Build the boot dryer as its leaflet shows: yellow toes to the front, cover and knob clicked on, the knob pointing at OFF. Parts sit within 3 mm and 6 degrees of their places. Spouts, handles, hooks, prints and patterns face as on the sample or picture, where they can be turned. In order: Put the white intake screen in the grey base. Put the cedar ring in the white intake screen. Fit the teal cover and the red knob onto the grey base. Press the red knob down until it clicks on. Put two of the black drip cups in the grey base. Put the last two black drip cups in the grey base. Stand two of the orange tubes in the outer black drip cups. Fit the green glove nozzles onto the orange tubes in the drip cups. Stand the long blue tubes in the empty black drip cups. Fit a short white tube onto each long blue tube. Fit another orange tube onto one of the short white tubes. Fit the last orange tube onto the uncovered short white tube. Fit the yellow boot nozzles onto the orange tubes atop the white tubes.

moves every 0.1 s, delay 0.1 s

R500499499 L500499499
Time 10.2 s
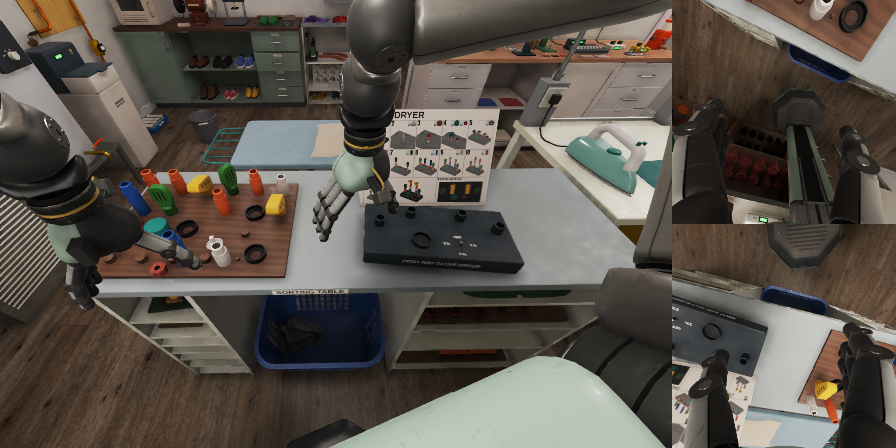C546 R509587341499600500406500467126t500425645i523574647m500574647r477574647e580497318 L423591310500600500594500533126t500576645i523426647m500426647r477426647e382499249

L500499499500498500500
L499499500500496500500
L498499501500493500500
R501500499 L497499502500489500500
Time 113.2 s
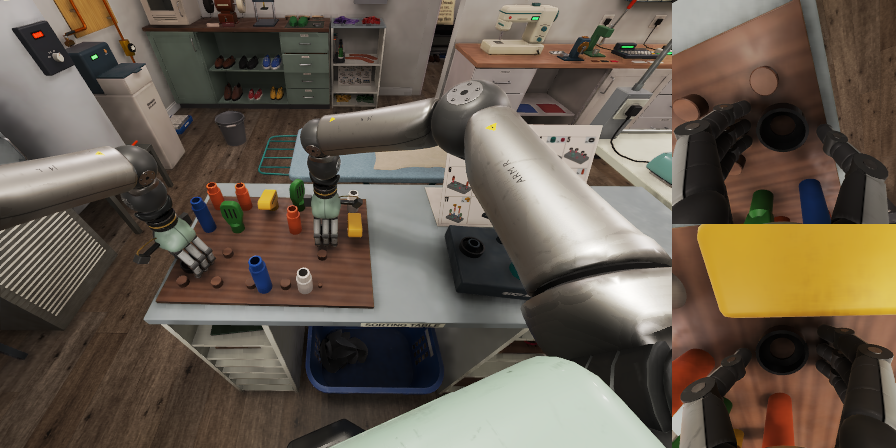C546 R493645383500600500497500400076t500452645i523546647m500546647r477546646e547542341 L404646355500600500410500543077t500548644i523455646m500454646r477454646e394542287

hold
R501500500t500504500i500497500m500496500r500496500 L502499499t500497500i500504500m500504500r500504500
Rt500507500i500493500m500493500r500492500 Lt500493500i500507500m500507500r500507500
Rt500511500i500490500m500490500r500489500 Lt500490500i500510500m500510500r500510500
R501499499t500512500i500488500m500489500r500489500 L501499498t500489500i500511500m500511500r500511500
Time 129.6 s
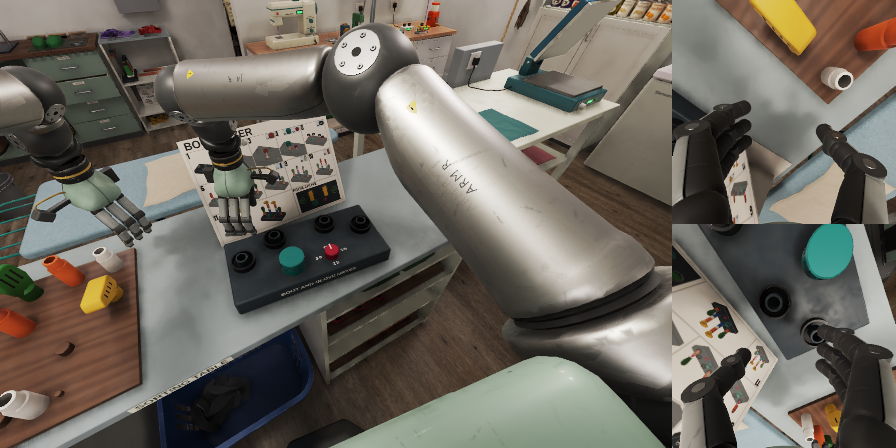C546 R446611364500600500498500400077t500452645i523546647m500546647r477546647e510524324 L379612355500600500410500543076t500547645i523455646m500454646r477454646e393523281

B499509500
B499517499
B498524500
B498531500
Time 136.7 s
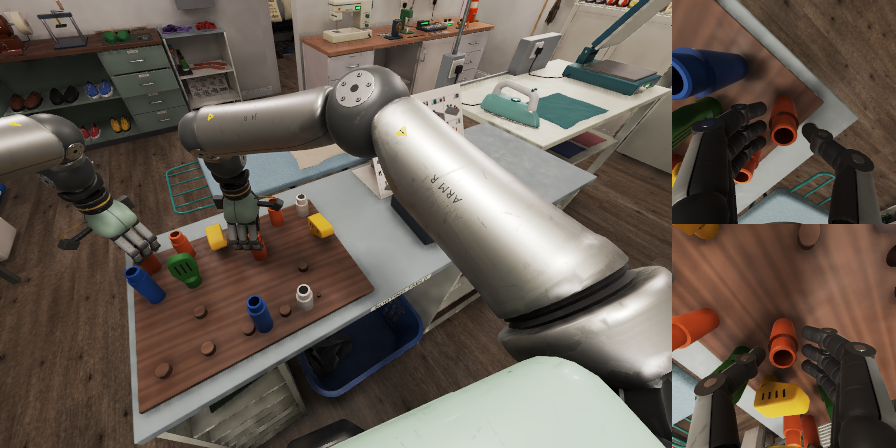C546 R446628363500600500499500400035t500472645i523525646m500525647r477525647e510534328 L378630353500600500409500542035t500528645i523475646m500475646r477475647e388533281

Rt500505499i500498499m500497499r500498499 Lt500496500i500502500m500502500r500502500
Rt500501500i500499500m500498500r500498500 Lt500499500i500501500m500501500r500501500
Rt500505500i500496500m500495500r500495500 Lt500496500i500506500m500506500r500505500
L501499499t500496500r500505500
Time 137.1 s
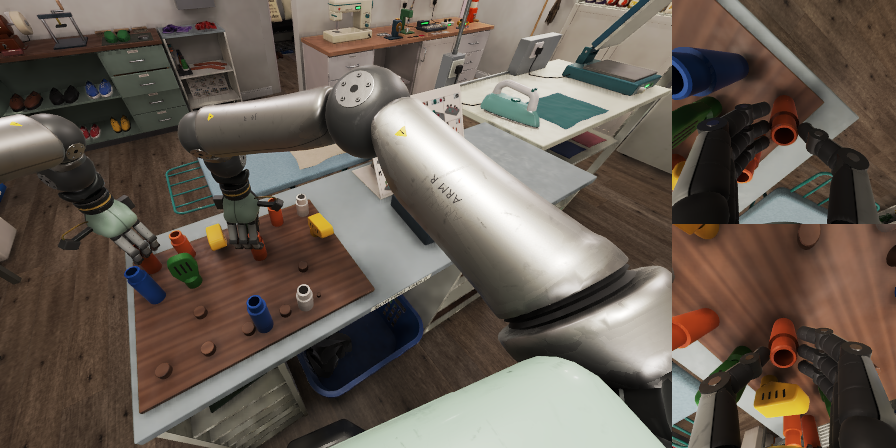C546 R446628363500600500499500400029t500476645i523523646m500522647r477522646e510534328 L378630353500600500409500542029t500525645i523477647m500477647r477477647e388533281

Rt500504500i500496500m500496500r500496500 Lt500496500i500504500m500504500r500504500
Rt500503499i500499500m500498499r500499500 Lt500497499i500501499m500502499r500501499
R502496499t500507497i500498499m500495498r500498499 L502495499t500493498i500503499m500504498r500502499
R502492499t500512495i500496498m500492497r500496498 L502490499t500489496i500505498m500507497r500504498
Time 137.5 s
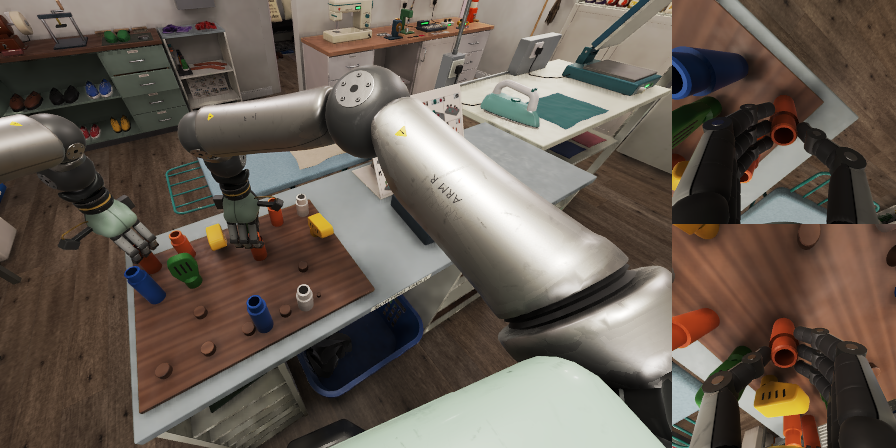C546 R446628363500600500499500400026t500478645i523520646m500522647r477519646e510533328 L378629353500600500409500542026t500522645i523481646m500479647r477481646e389533281

R502484499t500511496 L502482499
R503477499i500496499m500490497r500496499 L501474498t500490497i500504499m500510498r500505499
R508472501t500508498m500488497 L502464498m500512497
R514470503 L503458498i500502500
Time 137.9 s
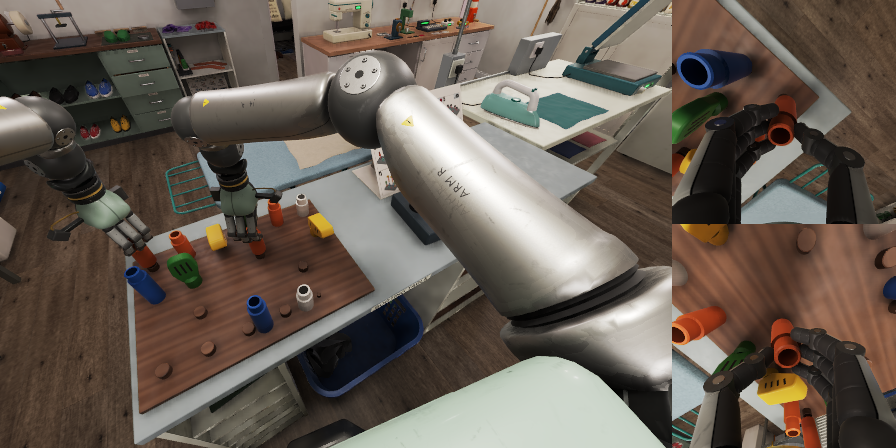C546 R447620363500600500499500400024t500481643i523515644m500523647r477514645e512528327 L378619353500600500409500542024t500518643i523486645m500477647r477486645e389527279

R524472507m500487496r500499500 L507455499i500502500m500514496r500502500
R533476511i500499500m500486496r500499500 L513458500
R542481514 L524466502t500493498
R547484515 L534476503t500494498m500511497
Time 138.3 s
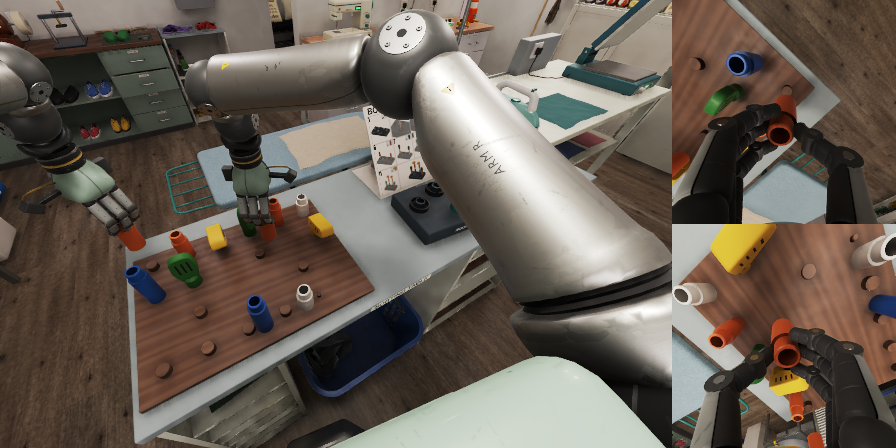C546 R460609368499600500499500400024t500481644i523514644m500523647r477513645e525521331 L383602353500600500409500542024t500518644i523488645m500477647r477488645e393518279

R548486515 L544487504t500495499i500499501r500499501e517488506
R547486515e532488504 L550494504t500496499m500510498r500498501e520488508
R548486516e531488502 L554496504t500497500i500498501m500509498
R548486516 L554497504t500497499i500498500m500508498r500498500
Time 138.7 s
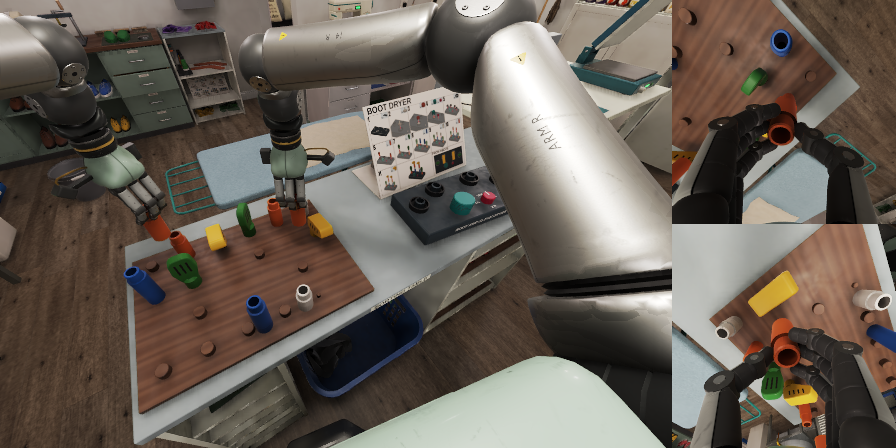C546 R479603375499600500499500400024t500481644i523514644m500523647r477513645e541515333 L403598355500600500409500542024t500520644i523487646m500477647r477486645e399513281

R548486516 L554497505t500498499i500498500r500498500e524497513
R547487515 L554498505t500499499i500498500m500507498r500497500e528495513
R547486516 L554497505t500499500i500498501r500498501e529497513
R547487515500499499500 L554497505t500496499i500499500m500508498e529501514
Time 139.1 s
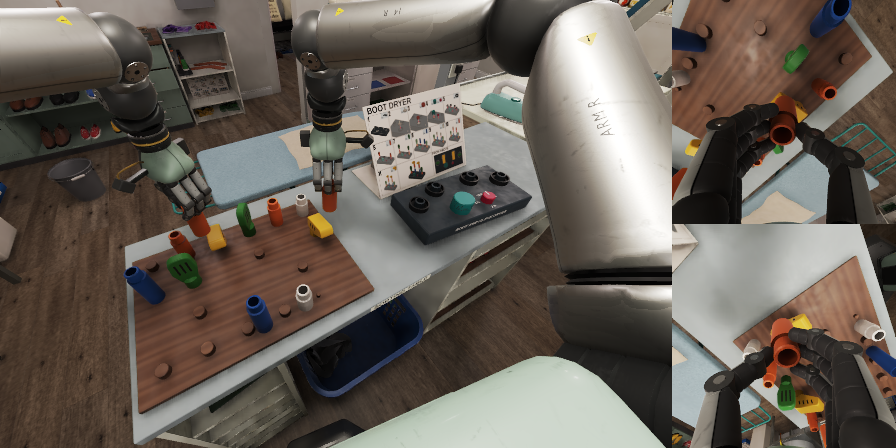C546 R499598383499600500499500400024t500481644i523514644m500523647r477513645e555511332 L426597358500600500409500542025t500521645i523485646m500478647r477484646e409511285

R543492514 L554498504t500492498i500502500m500509498r500502500e531503515
R536498512 L552498504t500490497i500503499m500509497r500503499e533503514
R527506508 L547498504t500491497e535499510
R518512505 L541498503t500494498i500501500m500508498e533498508
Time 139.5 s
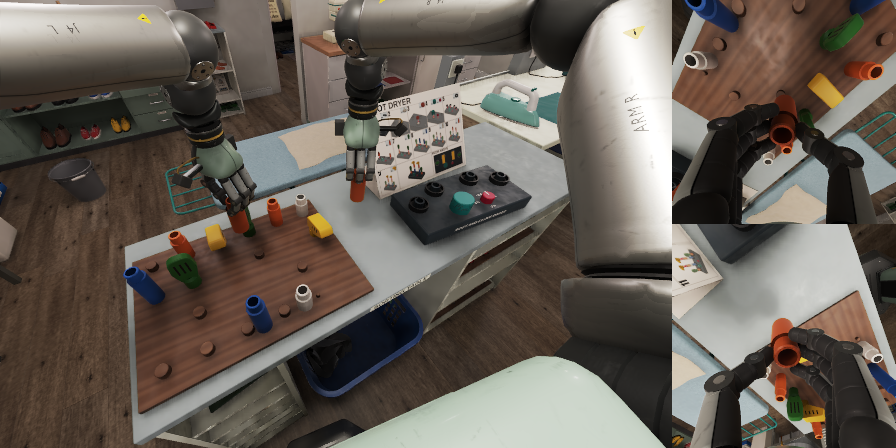C546 R515597388500600500500500400024t500481644i523514644m500523647r477513645e564511331 L448597361500600500409500542024t500520645i523486645m500478647r477485645e423510290

R509514501 L529498502t500497499i500499500m500508498r500499500
R502512499 L518498500t500498500i500498501
R499507498 L508499499t500499500m500507498r500498501
Li500498501
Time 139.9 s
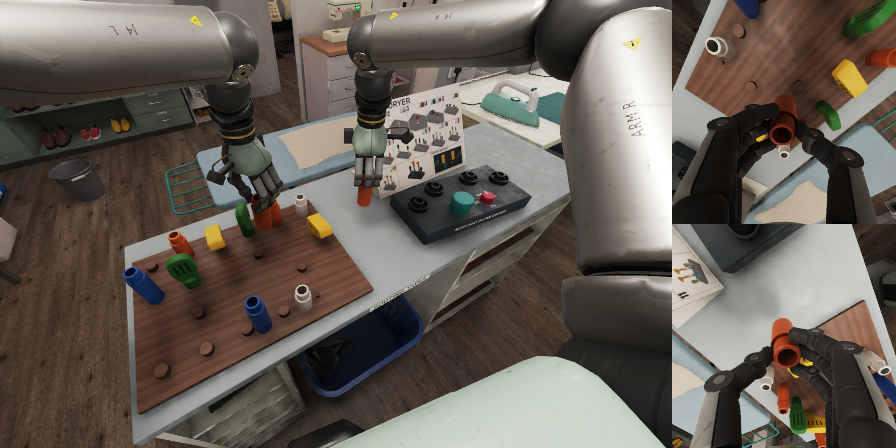C546 R518603389500600500500500400024t500481644i523514644m500523647r477513645e565514332 L458596362500600500409500542025t500521645i523485646m500478647r477485645e429510291

R499499498
Lt500498499m500505499r500499500
Li500499500
L499499498
R498499498 L498499498
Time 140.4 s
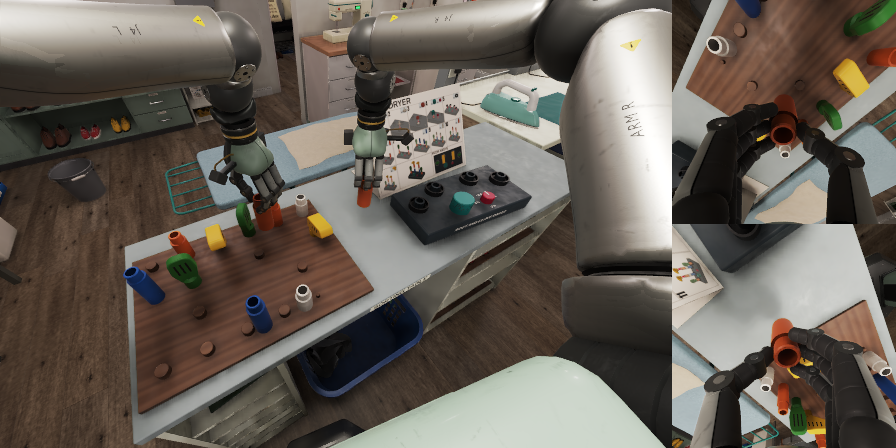C546 R518603389500600500500500400024t500481644i523514644m500523647r477513645e565514332 L458596362500600500409500542025t500522645i523484647m500479647r477483646e429511292

R497499498 L496499497t500496499m500506498
Lt500495499i500501500m500507498r500501500
Lt500494498
Li500501499
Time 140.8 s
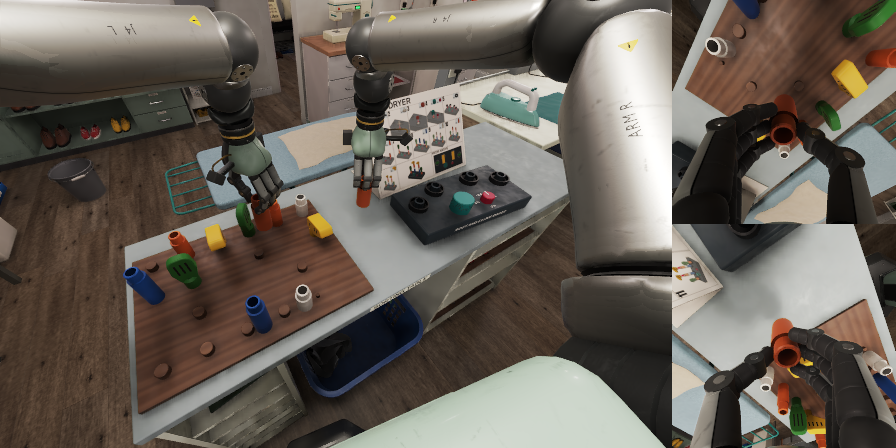C546 R517603389500600500500500400024t500481644i523514644m500523647r477513645e565514332 L457597362500600500409500542025t500522645i523484646m500479647r477484646e429510291

hold
Lt500496499m500506499
B500496500
Lm500508498 B500488500
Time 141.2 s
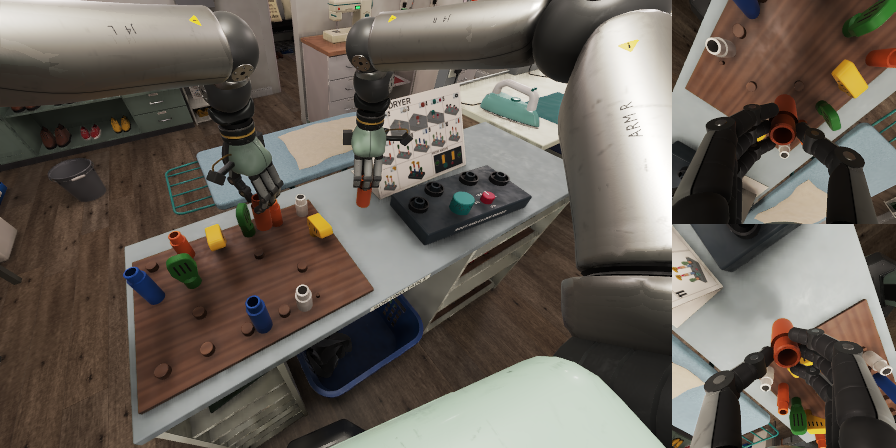C546 R517603389500600500500500400024t500481644i523514644m500523647r477513645e565514333 L457596362500600500409500542025t500521645i523485646m500478648r477484646e429510292

B501478501
Lm500507498 B501469500
Lm500506498 B501461500
B501455500
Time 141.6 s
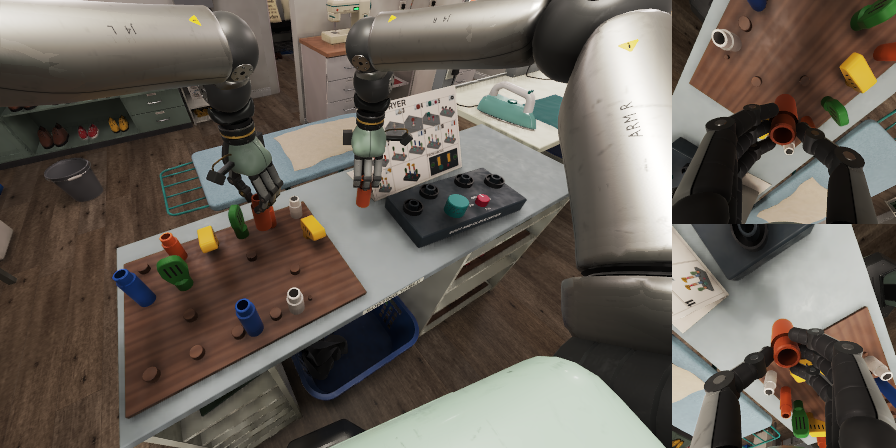C546 R518602390500600501500501400024t500481644i523514644m500523647r477513645e566514333 L458596362500600500409500542025t500521645i523485646m500479648r477484646e430510292

B502449501
Rt500508498m500485495r500499500 Lt500497499 B502444501
B502440500
Lt500496499m500507498 B502437500
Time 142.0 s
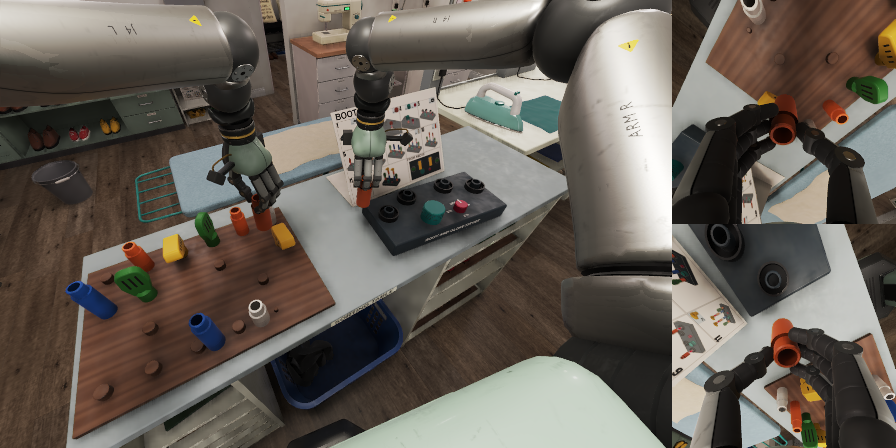C546 R517603389500600500500500400024t500481644i523514644m500523647r477513645e569514334 L457596362500600500409500542025t500521645i523485646m500479648r477484646e432510293

B502435500
Rt500508498m500487497 Lt500495499 B502434501
Rt500506498i500500501m500488497r500501501 B502436501
Ri500501501m500489497 B502438500
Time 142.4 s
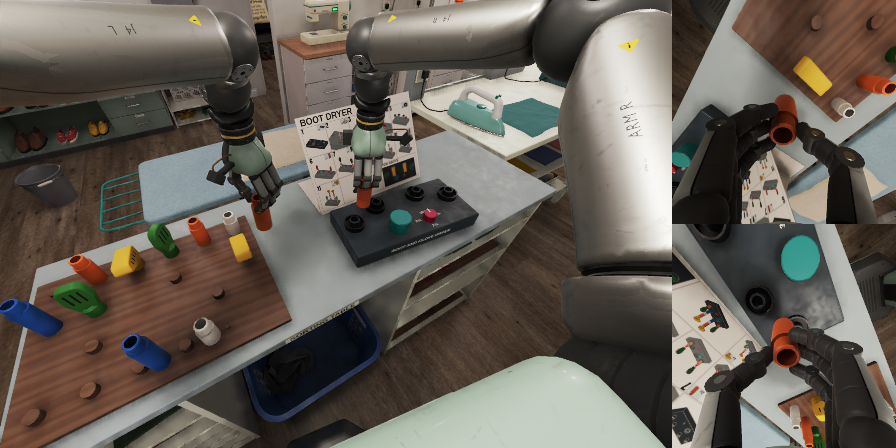C546 R517603389500600500500500400024t500481645i523514644m500523647r477512645e568514334 L457596362500600500409500542025t500521645i523485646m500479648r477484646e432510292

R498498498500500500500t500504499r500502501 L498499498t500496499 B502441500
Rt500503499i500502500m500491497 Lt500497499m500506498 B502444501
Rt500502500i500503501m500492498r500502501 Lr500499500 B501449501
Rr500503501 Lt500498499i500499500m500505498 B501455500
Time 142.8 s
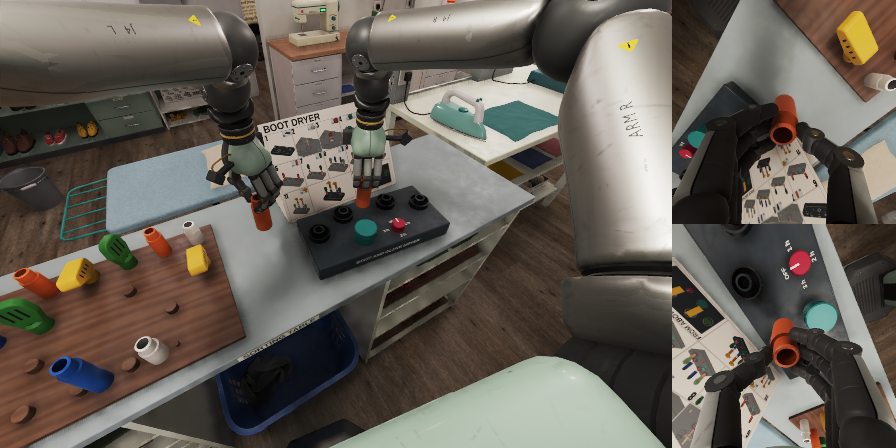C546 R517603389500600500500500400025t500480645i523515645m500522647r477514646e567514333 L457596362500600500409500542025t500521645i523485646m500479647r477484646e431510292

Rt500502499 Li500499501 B501462500
Rm500494499 Lt500497499m500506498 B501470500
Ri500501500 Lt500493498i500501500m500507498r500502500 B501478500
Rt500504499m500494499 Lt500491497i500503499m500508498 B501487500
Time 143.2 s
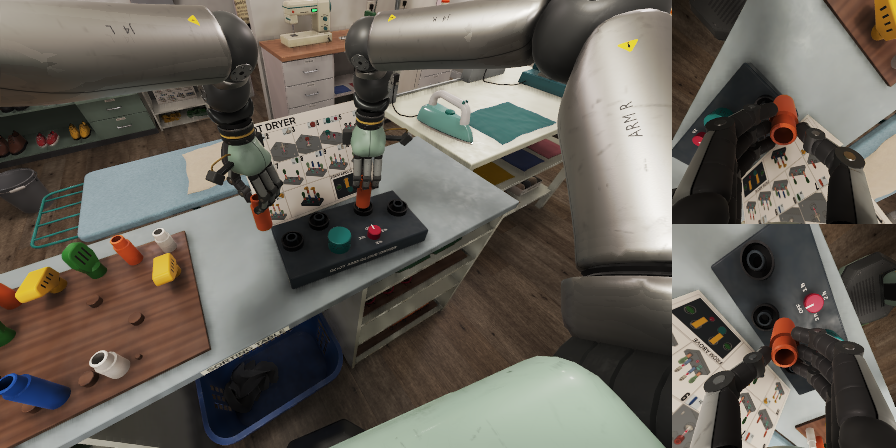C546 R516603389500600500500500400025t500478645i523517646m500522647r477516646e564514332 L457596361500600500409500542025t500522645i523484646m500479647r477483646e428510291

Rt500506498i500499500m500492498r500499499 Lt500492498
Rt500507498 Lt500494498m500508498
Lt500496499i500499500m500507498
Rt500507498r500499500 Lt500497499r500499500
